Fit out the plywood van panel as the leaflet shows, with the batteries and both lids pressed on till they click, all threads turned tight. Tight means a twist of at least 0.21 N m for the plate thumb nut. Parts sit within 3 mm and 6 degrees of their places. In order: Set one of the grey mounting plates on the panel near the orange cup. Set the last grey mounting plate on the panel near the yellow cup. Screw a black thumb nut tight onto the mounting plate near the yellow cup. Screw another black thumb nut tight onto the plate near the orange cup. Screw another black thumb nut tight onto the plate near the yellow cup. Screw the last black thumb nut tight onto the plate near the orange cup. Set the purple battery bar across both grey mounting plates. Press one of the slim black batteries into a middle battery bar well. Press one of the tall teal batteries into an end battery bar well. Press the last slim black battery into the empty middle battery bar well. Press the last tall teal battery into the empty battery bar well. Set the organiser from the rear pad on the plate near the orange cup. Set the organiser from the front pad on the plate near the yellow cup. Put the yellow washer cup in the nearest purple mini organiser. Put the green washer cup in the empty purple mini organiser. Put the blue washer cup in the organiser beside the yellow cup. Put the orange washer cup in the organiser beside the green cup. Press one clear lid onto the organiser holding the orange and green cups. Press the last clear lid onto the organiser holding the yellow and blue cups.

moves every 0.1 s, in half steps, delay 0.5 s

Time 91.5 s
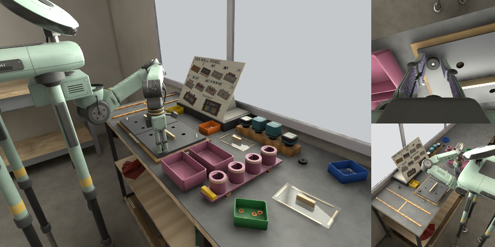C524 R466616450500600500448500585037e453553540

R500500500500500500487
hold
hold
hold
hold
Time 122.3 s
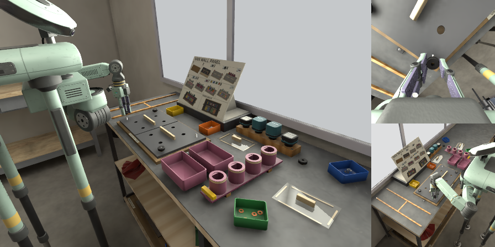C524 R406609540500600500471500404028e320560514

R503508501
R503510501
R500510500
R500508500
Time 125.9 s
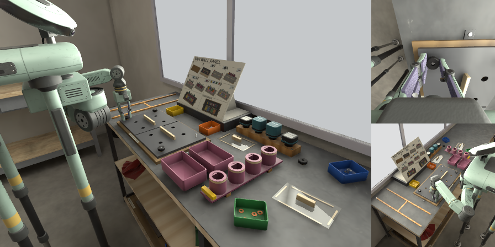C524 R406615540500600500594500533028e320568517

R498500501501602502500
R498500501501562502500
R498500501500522500500
hold
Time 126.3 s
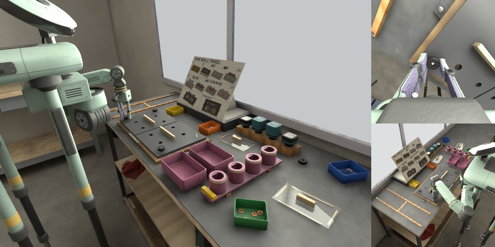C524 R406615540500600500589500454028e320569517

hold
R500500500500500500510
R500500500500500500509
hold
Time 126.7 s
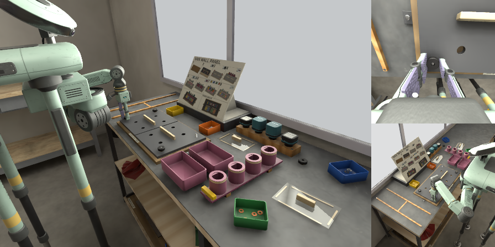C524 R406615540500600500556500417028e320571518

hold
R500500500500492500500
R500500500500452500500e500470489
R500500500500412500500
R500500500500392500500
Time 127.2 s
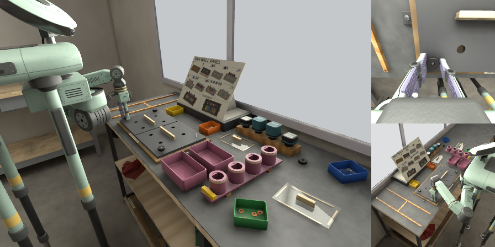C524 R406615540500600500556500417037e320571518

R500500500500390500500e501466487
R500500500500390500500e501492497
R500500500500390500500e498504501
R500500500500388500500e500500500
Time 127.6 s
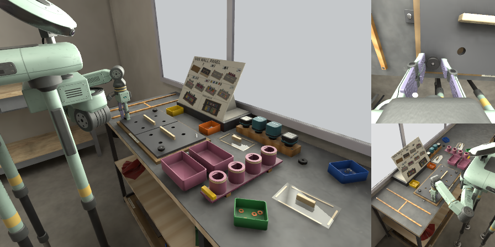C524 R406615540500600500581500441037e320566516

R500498500500390500500e499496498
R500500500500390500500e497500499
R500500500500388500500e498504501
R500500500500390500500e498504501
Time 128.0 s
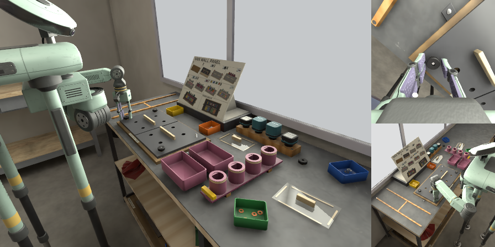C524 R406615540500600500600500509037e320562514

R500500500500392500500e500502500
R500500500500388500500e499498498
R500500500500390500500e499498498
R500500500500390500500e500500500
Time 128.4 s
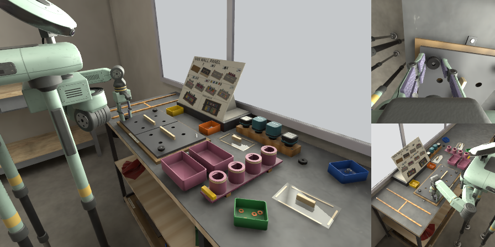C524 R406615540500600500559500580037e320562514

R500500500500388500500e500500500
R500500500500392500500e500500500
R500500500500388500500e499498498
R500500500500390500500e501504502
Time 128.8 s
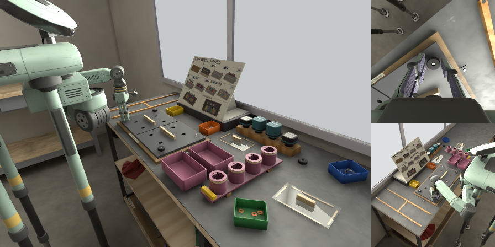C524 R406615540500600500481500598037e320562514

R500500500500388500500e498506501
R500500500500388500500e500502500
R500500500501390502500e501498502
R500500500501392502500e500496500
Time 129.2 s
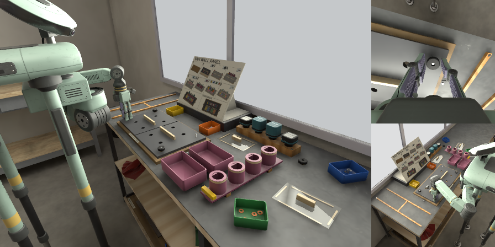C524 R406615540500600500415500552037e320562514

R500500500500398500500e499506503
R500500500500436500500e501512506
R500500500500476500500
hold
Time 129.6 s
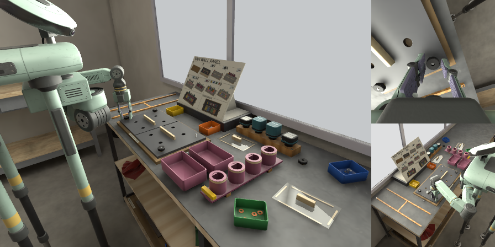C524 R406615540500600500404500471037e320562514

hold
R500500500500502500487
hold
hold
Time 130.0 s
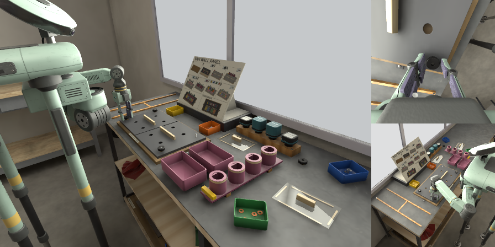C524 R406615540500600500437500422037e320563515

hold
hold
hold
R500500500500500500493
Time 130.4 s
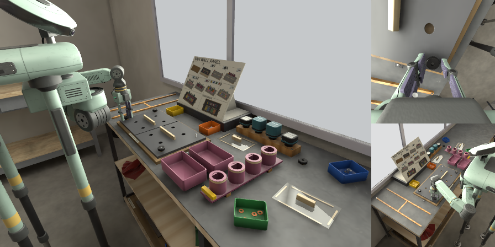C524 R406615540500600500437500422034e320563515

R500500500500500500504
R500500500500508500500
R500500500500546500500
R500500500500588500500
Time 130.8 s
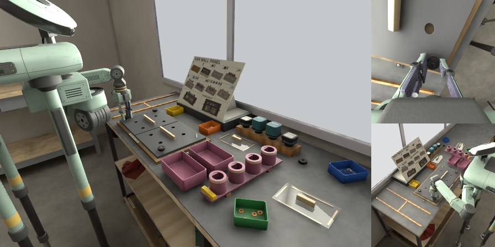C524 R406615540500600500437500422028e320563515

R500500500500606500500e501520508
R500500500500610500500e500514504
R500500500500610500500e499498498
R500500500500610500500e500502500
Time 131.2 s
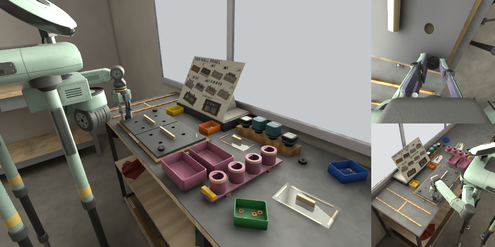C524 R406615540500600500432500426028e320565515

R499500498500612500500e501494497
R500500500500610500500e499498498
R499500498500610500500e501494497
R500500500500612500500e503500501
